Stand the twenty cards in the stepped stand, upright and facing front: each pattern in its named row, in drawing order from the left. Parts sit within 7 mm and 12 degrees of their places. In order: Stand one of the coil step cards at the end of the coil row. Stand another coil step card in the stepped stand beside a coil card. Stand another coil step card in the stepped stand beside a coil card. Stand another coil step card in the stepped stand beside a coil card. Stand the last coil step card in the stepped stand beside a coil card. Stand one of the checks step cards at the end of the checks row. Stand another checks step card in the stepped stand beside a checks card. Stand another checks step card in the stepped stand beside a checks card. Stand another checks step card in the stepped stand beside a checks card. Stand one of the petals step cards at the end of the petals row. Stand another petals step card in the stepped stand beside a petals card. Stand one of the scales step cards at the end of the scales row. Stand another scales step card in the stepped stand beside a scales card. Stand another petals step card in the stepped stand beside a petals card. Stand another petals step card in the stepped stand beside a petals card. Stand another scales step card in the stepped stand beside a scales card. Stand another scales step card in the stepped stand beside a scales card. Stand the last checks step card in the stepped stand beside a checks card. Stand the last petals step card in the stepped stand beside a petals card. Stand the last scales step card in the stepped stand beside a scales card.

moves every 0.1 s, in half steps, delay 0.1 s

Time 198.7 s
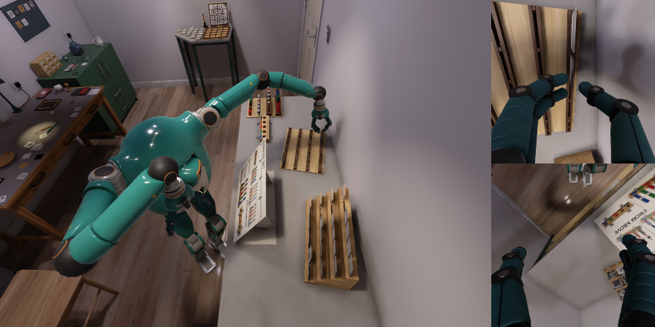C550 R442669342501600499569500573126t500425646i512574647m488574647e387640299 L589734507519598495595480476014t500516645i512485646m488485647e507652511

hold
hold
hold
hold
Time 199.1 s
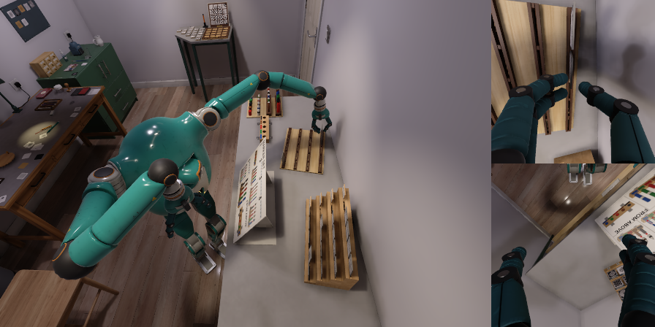C550 R442669340501600500569500573126t500425646i512574647m488574647e387640300 L589734505519598495595480476014t500516645i512485646m488485647e507652511

hold
hold
hold
hold
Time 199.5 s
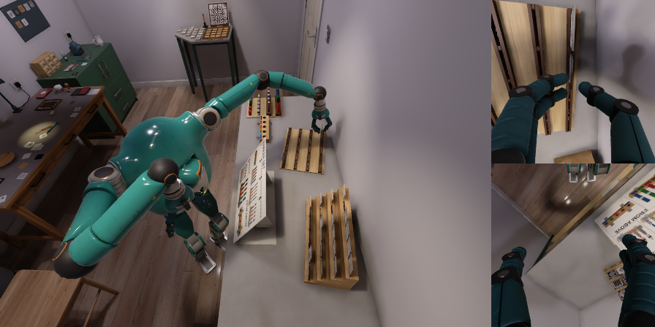C550 R442669340501600500569500573126t500425646i512574647m488574647e387640300 L589734505519598495595480476014t500516645i512485646m488485647e507652511

L502520504500500502500
L504540504
L504542502
L506532500t500496500i500504500m500504500
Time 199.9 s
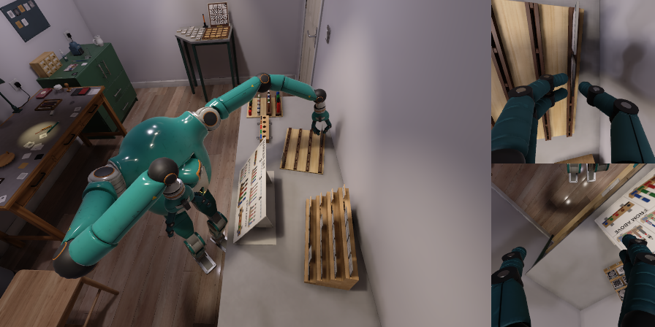C550 R442669340501600500569500573126t500425646i512574647m488574647e387640300 L589739506518598495595481476014t500516645i512485646m488485647e508655510

L506528498m500505500
L504524498t500496500i500504500m500505500
L502514498t500496500i500505500m500505500
L502504500t500496500m500505500
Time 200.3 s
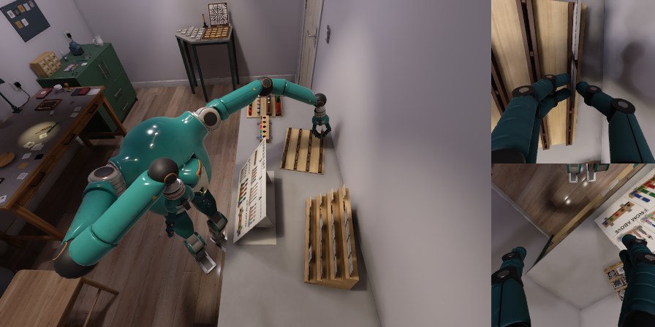C550 R442669340501600500569500573126t500425646i512574647m488574647e387640300 L590745506518598495595481476006t500512645i512489646m488490647e510660508

Lt500496500i500505500m500505500
Lt500498500i500505500m500505500
L500498500t500494497i500505498m500506497
L498486500t500482491i500512494m500514493
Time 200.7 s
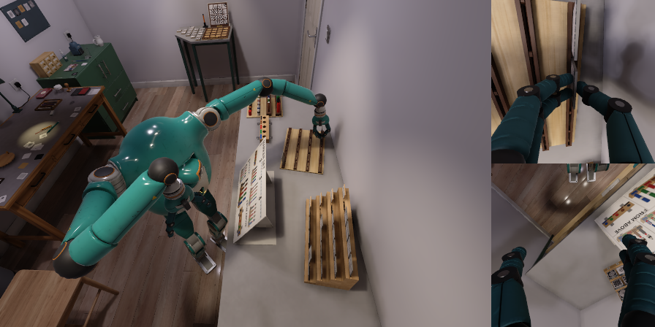C550 R442669340501600500569500573126t500425646i512574647m488574647e387640300 L591745506518598495595481476000t500510646i512493647m488493648e510660508

L496468500t500473483i500519489m500521488
L494448492t500472482i500520488m500521487
L493438476i500521488m500523487
L489446445500498502500
